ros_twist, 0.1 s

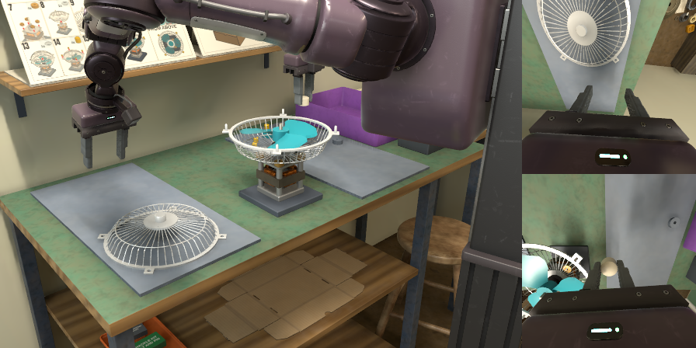R 474 -285 210, 1 0 -100, -16 -99 0, 29. L 609 258 197, 29 -7 -96, 23 97 0, 60. Base. Camera -218 866 589, 54 -74 -41, -81 -58 -1

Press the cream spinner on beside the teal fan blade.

right_twist: {linear: {x: -0.076, y: 0.200, z: 0.112}, angular: {x: -0.03, y: -0.01, z: 0.12}}
right_gripper: {position: 0.000}
left_twist: {linear: {x: 0.000, y: 0.000, z: 0.000}, angular: {x: 0.00, y: 0.00, z: 0.00}}
left_gripper: {position: 0.060}
cmd_vel: {linear: {x: 0.000, y: 0.000}, angular: {z: 0.00}}
